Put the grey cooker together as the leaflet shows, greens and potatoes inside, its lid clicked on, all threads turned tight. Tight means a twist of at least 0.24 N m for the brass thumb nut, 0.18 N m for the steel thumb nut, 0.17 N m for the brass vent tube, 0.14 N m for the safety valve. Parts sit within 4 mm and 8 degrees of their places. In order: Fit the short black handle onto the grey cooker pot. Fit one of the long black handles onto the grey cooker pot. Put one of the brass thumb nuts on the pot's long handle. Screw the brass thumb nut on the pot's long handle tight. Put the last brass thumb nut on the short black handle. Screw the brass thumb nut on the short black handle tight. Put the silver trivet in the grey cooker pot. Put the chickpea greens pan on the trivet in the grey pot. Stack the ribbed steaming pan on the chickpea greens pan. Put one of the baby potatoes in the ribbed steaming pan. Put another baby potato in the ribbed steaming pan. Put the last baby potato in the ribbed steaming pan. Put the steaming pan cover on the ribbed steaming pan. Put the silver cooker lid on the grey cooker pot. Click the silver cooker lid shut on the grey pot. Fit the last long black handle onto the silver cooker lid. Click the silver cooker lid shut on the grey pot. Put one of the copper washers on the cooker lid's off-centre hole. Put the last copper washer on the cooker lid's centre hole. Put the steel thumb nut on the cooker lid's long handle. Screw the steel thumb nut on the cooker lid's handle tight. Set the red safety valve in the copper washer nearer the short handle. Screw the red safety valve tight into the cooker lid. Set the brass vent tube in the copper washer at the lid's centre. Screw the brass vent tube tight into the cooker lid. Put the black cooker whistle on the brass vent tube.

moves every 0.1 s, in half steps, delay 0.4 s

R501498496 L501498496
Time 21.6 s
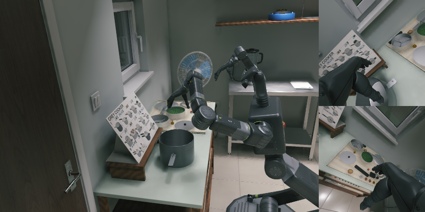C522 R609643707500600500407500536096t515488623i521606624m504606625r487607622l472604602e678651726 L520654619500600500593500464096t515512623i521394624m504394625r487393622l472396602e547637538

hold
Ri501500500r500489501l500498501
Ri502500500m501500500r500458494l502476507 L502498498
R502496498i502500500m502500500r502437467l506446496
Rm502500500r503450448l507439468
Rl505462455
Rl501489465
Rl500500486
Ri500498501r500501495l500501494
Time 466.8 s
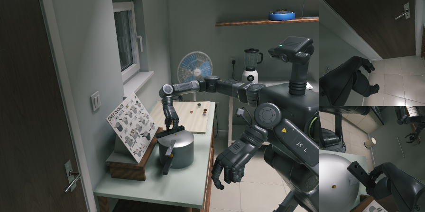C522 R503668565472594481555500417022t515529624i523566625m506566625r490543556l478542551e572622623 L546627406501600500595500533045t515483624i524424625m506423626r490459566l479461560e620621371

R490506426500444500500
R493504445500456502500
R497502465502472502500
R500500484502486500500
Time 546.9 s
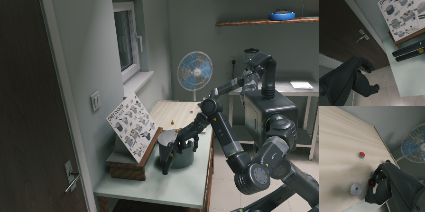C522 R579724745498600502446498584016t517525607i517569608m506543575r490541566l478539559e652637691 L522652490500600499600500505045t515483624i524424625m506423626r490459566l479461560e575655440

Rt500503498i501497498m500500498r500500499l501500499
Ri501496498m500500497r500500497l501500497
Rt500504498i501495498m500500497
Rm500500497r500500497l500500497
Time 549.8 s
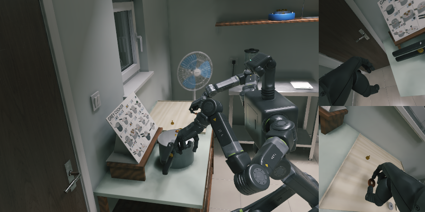C522 R553701687498600501410498543013t518527607i518565608m506545565r489542557l478541552e652635690 L522652490501600499600500505045t515483624i524424625m506423626r490459566l479461560e575656440

R454474395500470500500
R454474395500470500500
R455474397498472500500
R456474395498472500500
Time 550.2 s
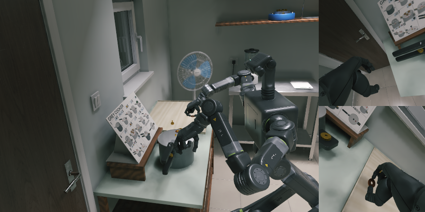C522 R544695666498600501403498523013t518527607i518565608m506545565r489542557l478541552e639638694 L522652490500600499600500505045t515483624i524424625m506423626r490459566l479461560e575656440

R453474397500472500500e391520485
R453474397500470500500
R454472395500470500500
R456474395500472500500
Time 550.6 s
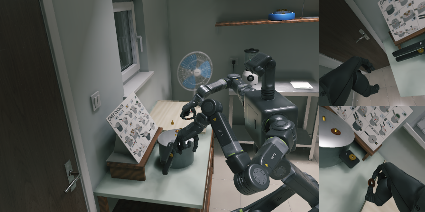C522 R535691644499600500400499502013t518527607i518565608m506545565r489542557l478541552e620644695 L521652490500600499600500505045t515483624i524424625m506423626r490459566l479461560e575656440

R456474395500472502500
R457474397500472502500
R457474397500470500500
R459476402500472500500
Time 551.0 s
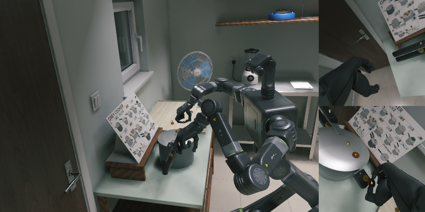C522 R525685623499600500402499481013t518527607i518565608m506545565r489542557l478541552e597648690 L521652490500600499600500505045t515483624i524424625m506423626r490459566l479461560e575655440

R462484410500476500500t499502499e429494440
R478506442500484502500
R492522473498492502500
R501520494
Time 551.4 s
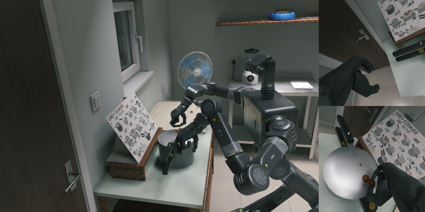C522 R516681601500600500408500461013t518527607i518565608m506545565r489542557l478541552e576649678 L521652490501600499600500505045t515483624i524424625m506423626r490459566l479461560e575655440

hold
R502500502
hold
hold
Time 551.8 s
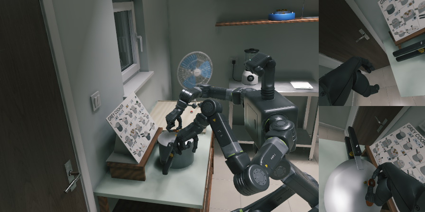C522 R510681588500600500413500450013t517527607i518565608m506545565r489542557l478541552e566650669 L521652490501600500600499505045t515483624i524424625m506423626r490459566l479461560e575655440

hold
hold
R504498503
R505498505
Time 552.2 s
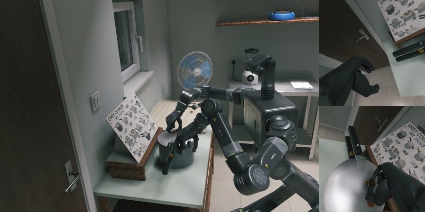C522 R510682588499600499413499450013t517527607i518565608m506545565r489542557l478541552e567650670 L521652490500600500600500505045t515483624i524424625m506423626r490459566l479461560e575655440

R504496503
hold
hold
hold
hold
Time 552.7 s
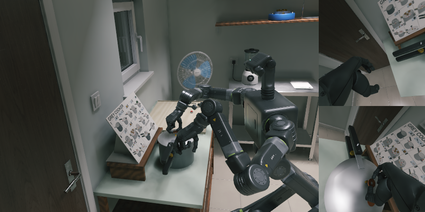C522 R510682588499600499413499450013t517527607i518565608m506545565r489542557l478541552e567650670 L521652490501600500600499505045t515483624i524424625m506423626r490459566l479461560e575655440

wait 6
R502500498502500500500
R505502495
R505502493
R505500491
R505502491
R505504493
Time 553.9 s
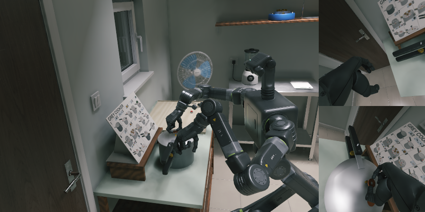C522 R510682588499600500413499450013t517527607i518565608m506545565r489542557l478541552e567650670 L521652490501600500600499505045t515483624i524424625m506423626r490459566l479461560e575655440

R505506495
R502506498
R502508500
R502508500
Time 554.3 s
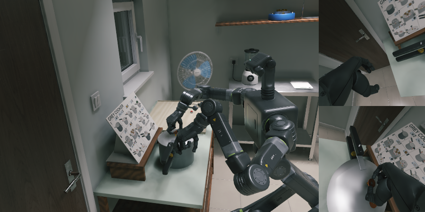C522 R511683586499600500413500450013t517527607i518565608m506545565r489542557l478541552e566651669 L521652490501600500600499505045t515483624i524424625m506423626r490459566l479461560e575655440

R502508500
R502508500
R502508502
R502508502
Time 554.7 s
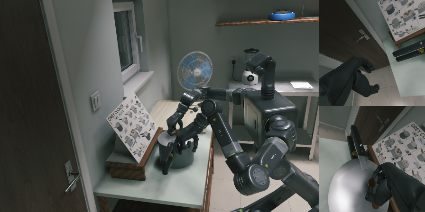C522 R511685585499600500413500450013t517527607i518565608m506545565r489542557l478541552e566652668 L521652490501600500600499505045t515483624i524424625m506423626r490459566l479461560e575655440

R502506500
hold
R502502500
hold
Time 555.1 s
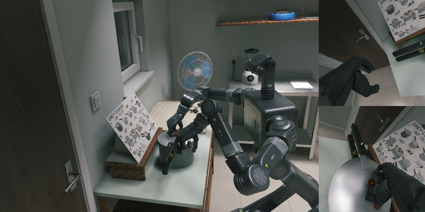C522 R511687585499600500413499450013t517527607i518565608m506545565r489542557l478541552e566653668 L521652490501600500600499505045t515483624i524424625m506423626r490459566l479461560e575655440

R502498500
hold
hold
hold
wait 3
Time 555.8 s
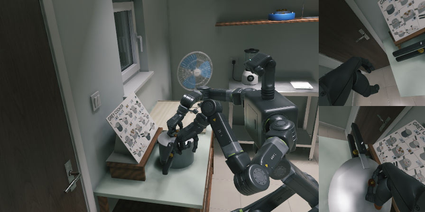C522 R511688585499600500413500450013t517527607i518565608m506545565r489542557l478541552e566653668 L521652490501600500600499505045t515483624i524424625m506423626r490459566l479461560e575655440

Rt500501499i500497499
Rt500499500i500501500
hold
Rt500498500i500502500
Rt500497500i500503500
Rt499496500i499505500
Rt499495500i499508500m500499504r500498503l500500502
Rm500499507r501497504l500500503
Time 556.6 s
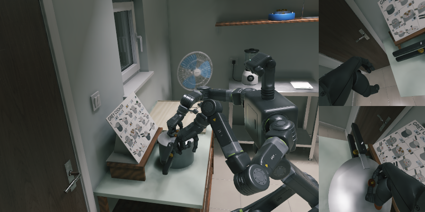C522 R511688585499600500413500450014t517526607i518566608m506545565r489542557l478541552e566653668 L521652490501600500600500505045t515483624i524424625m506423626r490459566l479461560e575655440

Rm500499507r500499506l500499504
Ri499502500m500500505r500500504
R502490500t500500499m500500503r500501503l501498504
R502476500r500500502
R502458500i500499500r500500502l501499503
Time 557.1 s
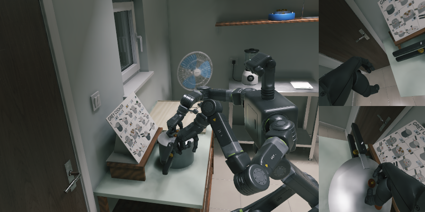C522 R511688585499600500413500450023t516520607i517573608m506544568r490540560l478541554e566653668 L521652490501600500600500505045t515483624i524424625m506423626r490459566l479461560e575655440

R502446500
R502448500
R502460500
R502476500
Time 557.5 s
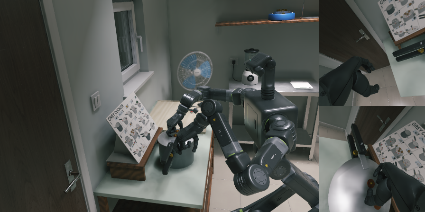C522 R511686585499600500413500450024t516520606i516575608m506543574r490540565l479539558e566652668 L521652490501600500600499505045t515483624i524424625m506423626r490459566l479461560e575655440

hold
R502496502
hold
hold
